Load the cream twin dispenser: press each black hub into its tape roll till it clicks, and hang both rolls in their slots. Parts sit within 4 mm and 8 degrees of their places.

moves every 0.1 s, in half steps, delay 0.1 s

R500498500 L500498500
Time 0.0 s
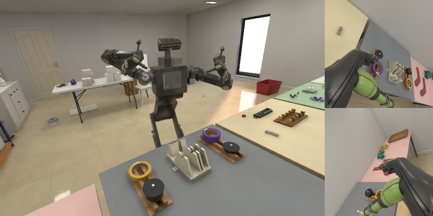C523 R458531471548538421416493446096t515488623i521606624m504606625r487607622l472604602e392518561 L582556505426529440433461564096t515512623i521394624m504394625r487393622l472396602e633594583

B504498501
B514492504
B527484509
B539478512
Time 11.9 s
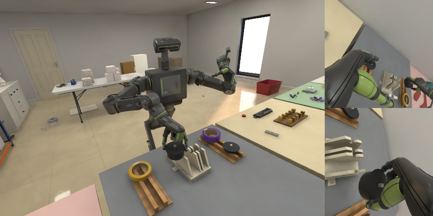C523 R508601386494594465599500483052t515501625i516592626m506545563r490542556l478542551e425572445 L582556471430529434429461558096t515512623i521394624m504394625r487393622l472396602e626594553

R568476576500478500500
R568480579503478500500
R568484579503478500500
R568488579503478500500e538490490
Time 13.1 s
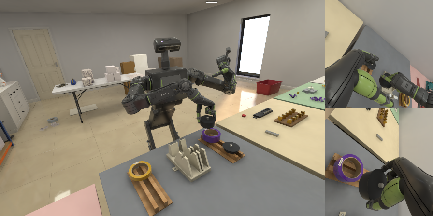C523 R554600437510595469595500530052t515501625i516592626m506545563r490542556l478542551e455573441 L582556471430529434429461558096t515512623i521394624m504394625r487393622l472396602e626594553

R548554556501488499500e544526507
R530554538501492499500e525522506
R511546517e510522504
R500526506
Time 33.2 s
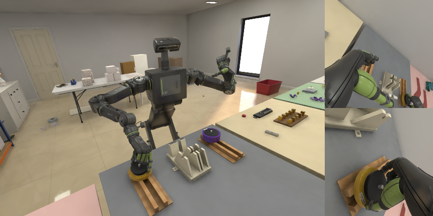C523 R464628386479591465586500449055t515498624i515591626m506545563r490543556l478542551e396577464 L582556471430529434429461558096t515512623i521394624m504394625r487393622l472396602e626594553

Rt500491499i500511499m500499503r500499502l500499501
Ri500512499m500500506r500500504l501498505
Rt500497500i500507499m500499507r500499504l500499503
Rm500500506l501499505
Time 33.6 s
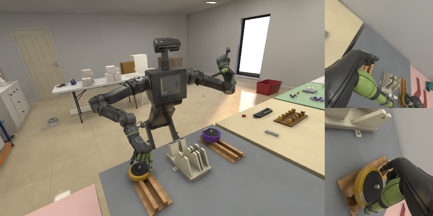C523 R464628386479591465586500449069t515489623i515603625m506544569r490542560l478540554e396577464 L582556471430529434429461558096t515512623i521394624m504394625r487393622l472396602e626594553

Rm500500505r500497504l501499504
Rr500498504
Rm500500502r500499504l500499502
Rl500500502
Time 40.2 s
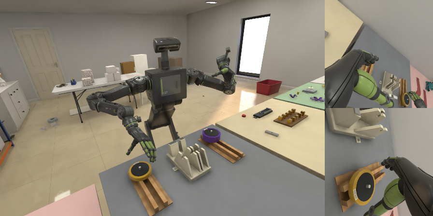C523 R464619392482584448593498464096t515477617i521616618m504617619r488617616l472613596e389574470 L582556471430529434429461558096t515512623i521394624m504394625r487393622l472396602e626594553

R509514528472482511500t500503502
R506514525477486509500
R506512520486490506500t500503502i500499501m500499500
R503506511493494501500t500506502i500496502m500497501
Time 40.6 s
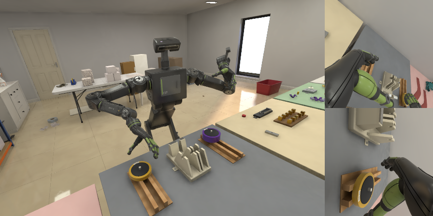C523 R466622397483571432597499476096t515478618i521615619m504616620r488616616l472613596e387574474 L582556471430529434429461558096t515512623i521394624m504394625r487393622l472396602e626594553

Rt500501500i501500500m500499500
R499498501500500500500i500501499
Rm500501499
R500500500
R497512489m500501500
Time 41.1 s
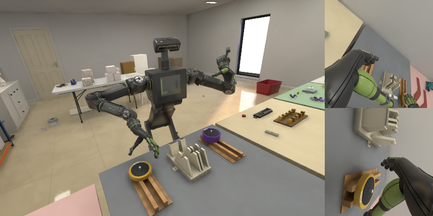C523 R466623397484570430597500477096t515479618i521614619m504615620r488616616l472613596e387574474 L582556471430529434429461558096t515512623i521394624m504394625r487393622l472396602e626594553

R493528476
R490538465
R489542460e517508480
R490532467e513504484
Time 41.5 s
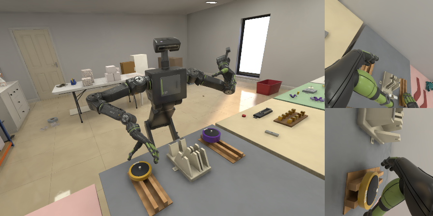C523 R464630391484570430597500477096t515479618i521615619m504616620r488616616l472613596e389577471 L582556471430529434429461558096t515512623i521394624m504394625r487393622l472396602e626594553

R493518479499500501500e510508490
R497510492
hold
hold
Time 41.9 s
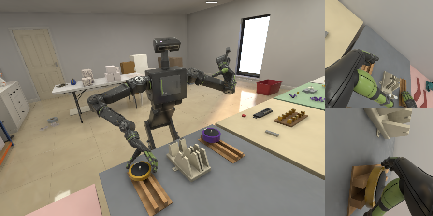C523 R463634387484569430597500477096t515479618i521615619m504616620r488616616l472613596e391578470 L582556471430529434429461558096t515512623i521394624m504394625r487393622l472396602e626594553

R500496503
Rt499497500i500494504m500491505
Rt499504503i501484505m500485503
Rt501513506i501484505m500484503
Rt502515505i500484504m500483501
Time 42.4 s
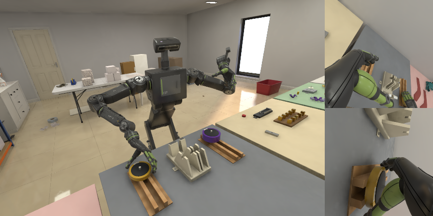C523 R463634387484569430597500477096t514480620i521604623m504604624r488616616l472613596e391578470 L582556471430529434429461558096t515512623i521394624m504394625r487393622l472396602e626594553

Rt502514503i499484502m500486501
Ri499484502m500485501
Rt501513502m500484499
Rt500518503m501484499
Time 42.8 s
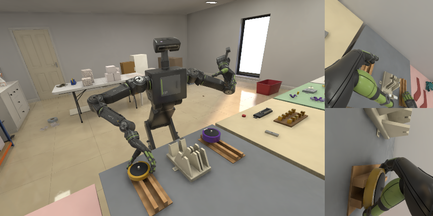C523 R463634387484569430597500477096t517484621i521597625m503597625r488616616l472613596e390578470 L582556471430529434429461558096t515512623i521394624m504394625r487393622l472396602e626594553

Rt500521503i500487501
hold
Rt499519503i500486501m501483499
hold
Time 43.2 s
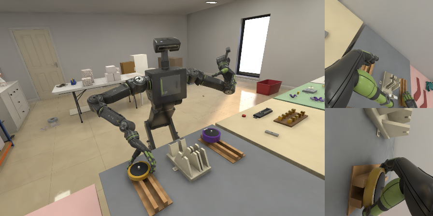C523 R463634387483569430597500477096t518486621i521598624m504597625r488616616l472613596e391578470 L582556471430529434429461558096t515512623i521394624m504394625r487393622l472396602e626594553

hold
R506470503
R513442504503502497500
R524428504511504489500
R535432507521508479500
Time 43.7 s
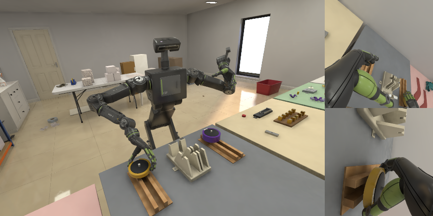C523 R465626387484571432597499476096t519485621i522598624m504597625r488616616l472613596e391575469 L581556470430529434429461558096t515512623i521394624m504394625r487393622l472396602e626594553

R542438508525510474500
R545446508527508473500
R547452507527508473500
R545456506525510474500
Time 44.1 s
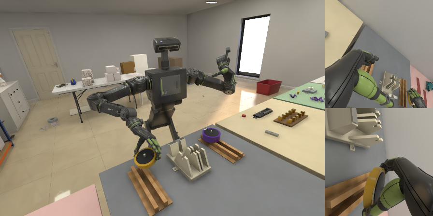C523 R475615389495585447594486469096t519485621i522598624m504597625r488616616l472613596e394574465 L582556471430529434429461558096t515512623i521394624m504394625r487393622l472396602e626594553

R545462508525510474500
R545466508525508474500
R545470508525508474500
R547470507527510473500
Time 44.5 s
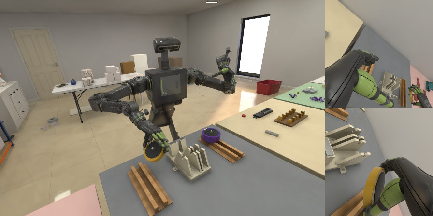C523 R487607391511594468587475457096t519485621i522597624m504597625r488616616l472613596e399574460 L582556471430529434429461558096t515512623i521394624m504394625r487393622l472396602e626594553

R545472508525510474500
R545476508525510474500
R547478510524510473500
R548480508524508473500e520502486
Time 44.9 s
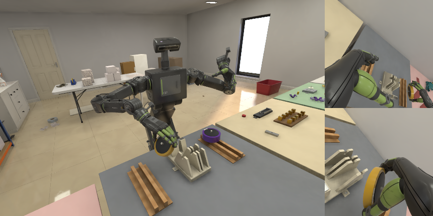C523 R496602393526595483578469446096t519485621i522597624m504597625r488616616l472613596e404576457 L582556471430529434429461558096t515512623i521394624m504394625r487393622l472396602e626594553

R548480508525508474500
R550482510527510473500
R550484510527510473500
R552486510525510474500
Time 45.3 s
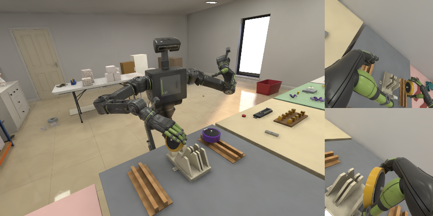C523 R509598395547589501566466433096t519485621i522597624m504597625r488616616l472613596e409577453 L582556471430529434429461558096t515512623i521394624m504394625r487393622l472396602e626594553

R557488511525510474500
R559492511524510473500
R562498511525508474500
R562506514525508474500
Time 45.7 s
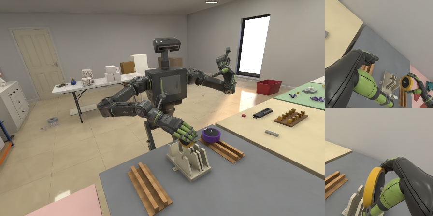C523 R521596397561578511556468424096t519485621i522597624m504597625r488616616l472613596e416581450 L582556471430529434429461558096t515512623i521394624m504394625r487393622l472396602e626594553

R550516513518506482500e525516491
R531524508510504490500
R513512504
R504504504
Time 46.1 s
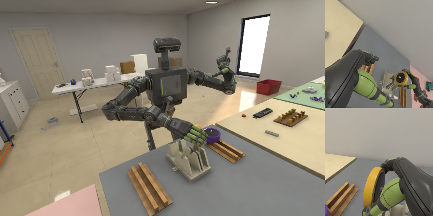C523 R531600399570569518549471418096t519485621i522597624m504597625r488616616l472613596e420584449 L582556471430529434429461558096t515512623i521394624m504394625r487393622l472396602e626594553

hold
hold
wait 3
R496496501
hold
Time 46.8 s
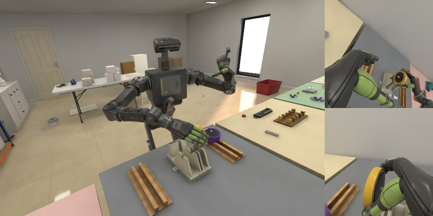C523 R531600399570569518549471418096t519485621i522597624m504597625r488616616l472613596e420584449 L582556471430529434429461558096t515512623i521394624m504394625r487393622l472396602e626594553

hold
R499498501
hold
R499502501
R497508500
R494514500
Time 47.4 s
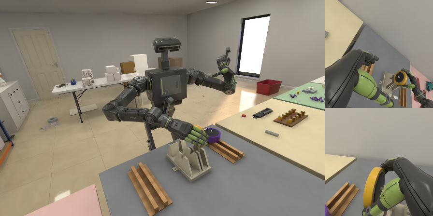C523 R531601399570569518549471418096t519485621i522597624m504597625r488616616l472613596e420584449 L582556471430529434429461558096t515512623i521394624m504394625r487393622l472396602e626594553

R496520501
R499528501
R499536501
R499542501
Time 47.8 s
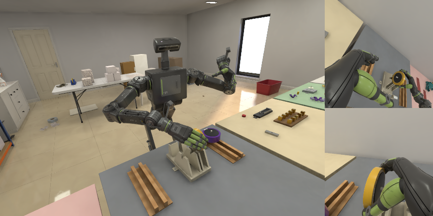C523 R531606399570569518549471418096t519485621i522597624m504597625r488616616l472613596e420587450 L582556471430529434429461558096t515512623i521394624m504394625r487393622l472396602e626594553

R499546501
R499544501
R499538501
R500530503
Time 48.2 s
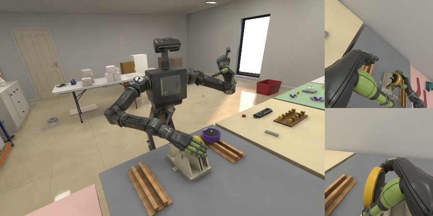C523 R531617399570569518549471418096t519485621i522597624m504597625r488616616l472613596e421592451 L582556471430529434429461558096t515512623i521394624m504394625r487393622l472396602e626594553

R500524503
R499514501
hold
hold
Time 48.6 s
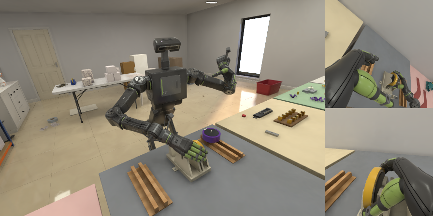C523 R531621399570569518549471418096t519485621i522597624m504597625r488616616l472613596e421594452 L582556471430529434429461558096t515512623i521394624m504394625r487393622l472396602e626594553

hold
Rt499510502i500493501m500491500
Rt499500500i499500500m500500501
Rt500498499i500502500m500502500r500502498l500502498
Rt499496498i500504500m500504500r500505497l500504496
Rt498492496i500512498m500516496r500509493l499509491
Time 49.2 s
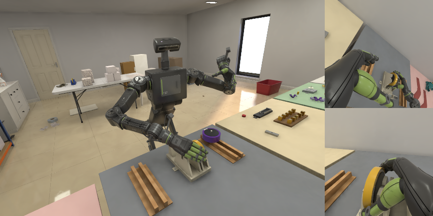C523 R531621399570569518549471418096t520483620i522600624m504599625r488617615l472613596e421594452 L582556471430529434429461558096t515512623i521394624m504394625r487393622l472396602e626594553

Rt498487493i500517493m500518494l498508492
Rt498493496i499511494m500512495r500501499l499504497
R497498503t497501500i499505497m500504498r500496504l500498502
Rt499506503i499501498r500492506l500495505
